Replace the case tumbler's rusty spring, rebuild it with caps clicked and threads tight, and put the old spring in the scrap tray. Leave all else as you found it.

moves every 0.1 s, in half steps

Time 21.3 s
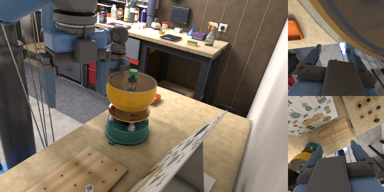C528 R474555344500600500423500436094e408521382 L483610472500600500423500436094e408565494

hold
B500500505
B501499518
B502497536
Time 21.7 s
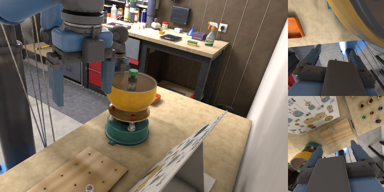C528 R479555348500600500425500433094e410521383 L483610476500600500426500433094e407565495

B503496550
B504495559
B505495563
B504495562
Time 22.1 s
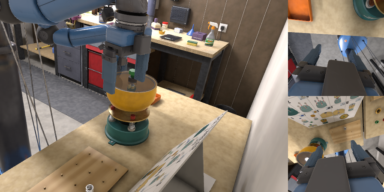C528 R499556368500600500439500421094e424521389 L480610494500600500439500421094e402565499

B503496553
B502497541
B502498525
B501499510
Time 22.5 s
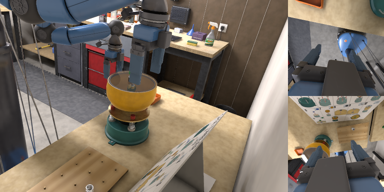C528 R509555381500600500448500415094e434521395 L476610505500600500448500415094e398565501

hold
hold
hold
hold
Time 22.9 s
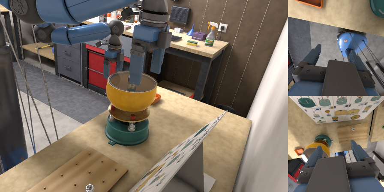C528 R509556381500600500448500415094e434521395 L476610504500600500448500415094e398565501

hold
R499494512499506494460
R498492528499514485460
R494496556502530480460
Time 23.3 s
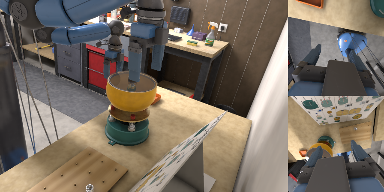C528 R509555385507600499441504419094e432525397 L477610504500600500448500415094e398565501

R493502584505544477500
R489510602508552479500
R487514612513556484471
R486518614517558489500
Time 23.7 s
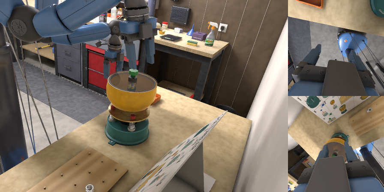C528 R507556405521598501418518445053e424537407 L476610504500600500448500415094e398565501

R485522611517558495500
R483526601516554503500
R483526588512548509500
R487526573510538510500
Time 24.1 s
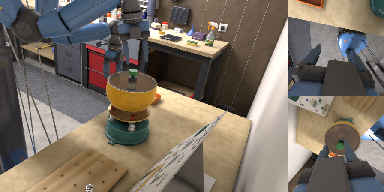C528 R503563430520598502403520488052e420540417 L476610504500600500448500415094e398565501

R490526555506528511500
R493522531502516509500
R495516513501508506500
R497510504
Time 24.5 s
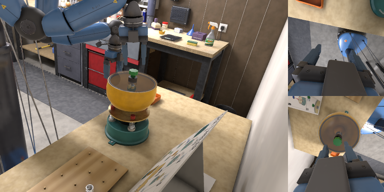C528 R501567436514599502401514500052e421539421 L476610504500600500448500415094e398565501

hold
hold
hold
hold
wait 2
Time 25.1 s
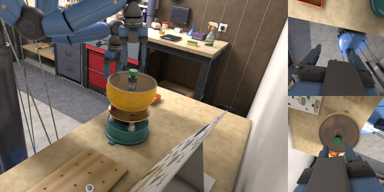C528 R502567436514599502401514500052e421539421 L476610504500600500448500415094e398565501

R498508500499492504500
R498518500498482508500
R498526500497468514500
R498532500494456519500
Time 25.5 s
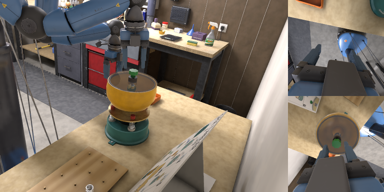C528 R501570436509600502401509490052e422538421 L476610504500600500448500415094e398565501

R498532500495466515500
R500528500498482508500
R500522500
R498516500500500500460
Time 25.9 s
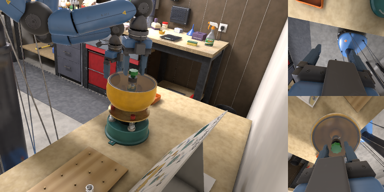C528 R501577436499600501405500469052e424535422 L477610504500600500448500415094e398565501

R498508500500500500460
R500502500500500500460
R500498500500500498460
R500498500500500500466
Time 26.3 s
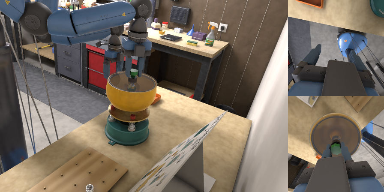C528 R501578436499600501405500469033e424535422 L476610504500600500448500415094e398565501

hold
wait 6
R498498500
hold
hold
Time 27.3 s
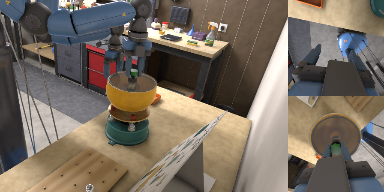C528 R501578436499600501405499468032e424535422 L477610504500600500448500415094e398565501

R498496500500456500500
R498496500500412500500
R498496500500398498500
R498496500500398498500
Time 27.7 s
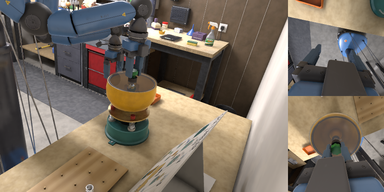C528 R501578436499600500434500425032e424535422 L477610504500600500448500415094e398565501

R498496500500396500500
R498496500500396500500
R498496500500396498500
R498496500500396500500
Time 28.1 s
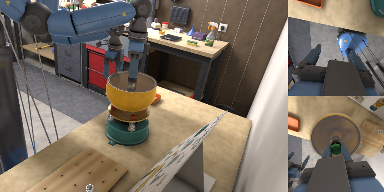C528 R501578436499600500497500400032e424536422 L477610504500600500448500415094e398565501

R498496500500396500500
R498496500500398500500
R498496500500398500500
R498496500500396500500
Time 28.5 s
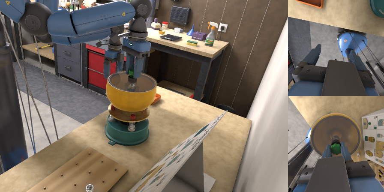C528 R501578436500600499576500434032e424536422 L477610504500600500448500415094e398565501

R498496500500396500500
R498496500502396500500
R498496500500396500500
R498496500500398500500
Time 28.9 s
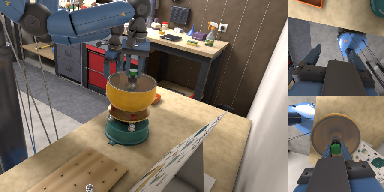C528 R501578436501600499600500508032e424536422 L477610504500600500448500415094e398565501

R498496500500398500500
R500496500500396500500
R500496500500396500500
R500496500500396500500
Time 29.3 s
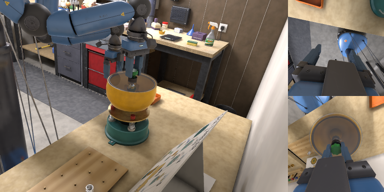C528 R501578436501600500564500577032e424536422 L476610504500600500448500415094e398565501

R500496500500396500500
R500496500500404500510
R500496500500440500500
hold
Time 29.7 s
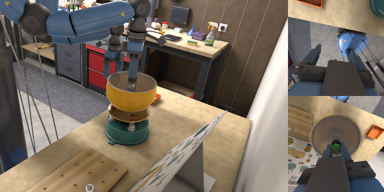C528 R501578436501600500505500600032e424536422 L476610504500600500448500415094e398565501

hold
R498500500500508502500
R498502500500548502500
R498502500500588500500
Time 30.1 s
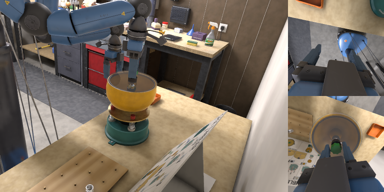C528 R501578436500600500519500598042e424536422 L476610504500600500448500415094e398565501

R498500500500606500500
R500500500500610500500
R500500500500610500500
R500500500500610500500
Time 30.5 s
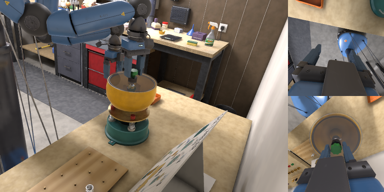C528 R501578436500600500585500553042e424536422 L476610504500600500448500415094e398565501

R500498500500610500500
R500498500500610500500
R498500500500610500500
R498500500500610500500
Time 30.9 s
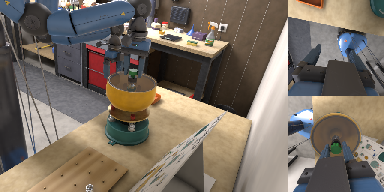C528 R501578436500600500598499481042e424536422 L476610504500600500448500415094e398565501

R500500500500612500500
R500498500500612500500
R500500500500610500500
R500500500500610500500
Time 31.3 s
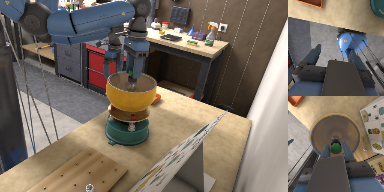C528 R501578436500600499542499409042e424536422 L476610504500600500448500415094e398565501

R498500500500610500500
R498498500502610500500
R500500500502610500500
R500500500500610500500
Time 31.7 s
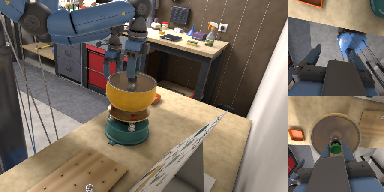C528 R501578436500600500469500405042e424535422 L476610504500600500448500415094e398565501

R500500500500610500500
R500498502500610500500
R500498502500610500500
R500500500500610500500
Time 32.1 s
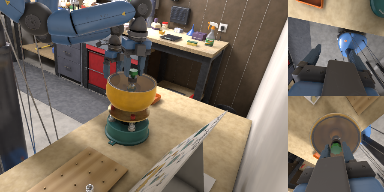C528 R501578436500600500409500460042e424535422 L476610504500600500448500415094e398565501

R498500500500610500500
R498500500500610500500
R500500500500610500500
R500500500500604500460
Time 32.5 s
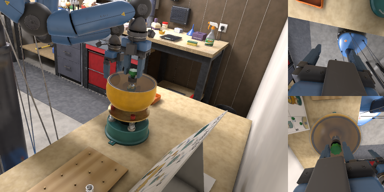C528 R501578436500600500409500541042e424536422 L476610504500600500448500415094e398565501

R500498500500564500460
R500498500500522500460
R500498500500502500466
hold
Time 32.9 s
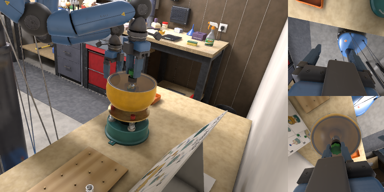C528 R501578436500600501432499573032e424536422 L476610504500600500448500415094e398565501

hold
hold
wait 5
R500498500500454500500
R500498500500406500500
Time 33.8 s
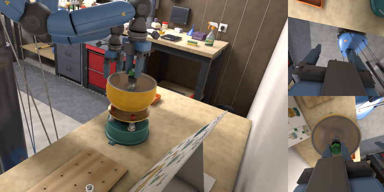C528 R501578436500600501422499562032e424536422 L476610504500600500448500415094e398565501

R500498500500392500500
R500498500500390500500
R500498500500388500500
R500498500500390500500
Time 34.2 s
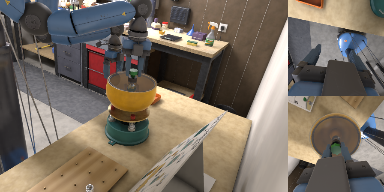C528 R501578436499600500404499473032e424535422 L476610504500600500448500415094e398565501

R498498500500390500500
R498498500500390500500
R498498500500390500500
R498498500500390500500
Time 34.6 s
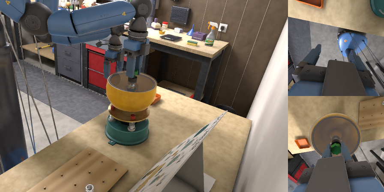C528 R501578436500600500447499415032e424535422 L477610504500600500448500415094e398565501

R498498500500390500500
R498498500500390500500
R498498500500390500500
R498498500500390500500
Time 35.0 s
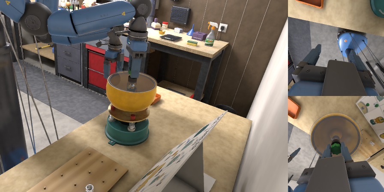C528 R501578436500600499538499407032e424536422 L477610504500600500448500415094e398565501

R498498500500388500500
R498498500500388500500
R498498500500390500500
R498498500500390500500
